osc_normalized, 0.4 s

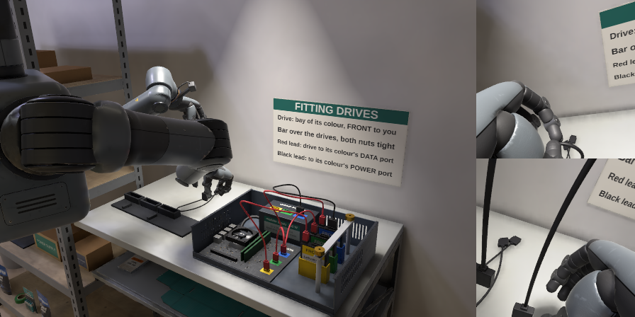R 584 245 96, -4 30 -95, 99 16 1, 26, tips 17 25 123, 25 68 124, 6 68 125, -13 41 67. L 569 286 303, 26 -17 -95, -71 -70 -7, 0, tips 17 -38 107, 24 -50 109, 6 -44 65, -13 -42 58. Base. Camera 9 -790 636, 51 79 -34, 83 -55 -3

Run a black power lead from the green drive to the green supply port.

[0.000, 0.000, 0.000, 0.000, 0.000, 0.000, 0.45, 0.000, 0.000, 0.000, 0.000, 0.000, 0.000, 0.000, 0.000, 0.000, 0.000, 0.000, 0.000, 0.000, 0.000, 0.000, 0.000, 0.000, 0.000, 1.00, 0.000, 0.000, 0.000, 0.000, 0.000, 0.000, 0.000, 0.000, 0.000, 0.000, 0.000, 0.000, 0.000, 0.000, 0.000]
